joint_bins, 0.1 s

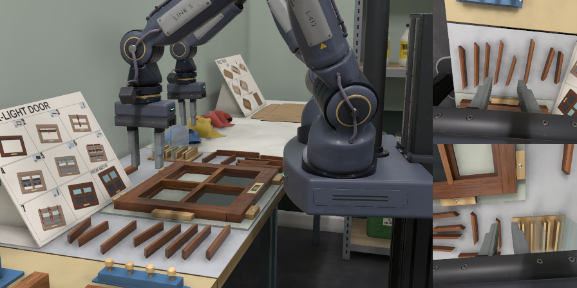R joints -4 33 -24 94 -8 53 91, 467 -330 144, -5 2 -100, 98 -21 -6, 20. L joints 11 24 5 101 -27 56 -93, 452 291 181, -1 0 -100, 98 -21 -1, 40. Torso joints 571. Base. Camera 201 1331 460, 11 -97 -22, -99 -11 -1

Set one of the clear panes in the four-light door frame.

140 131 132 112 129 135 120 47 128 128 128 128 128 128 128 93 128 128 128 128
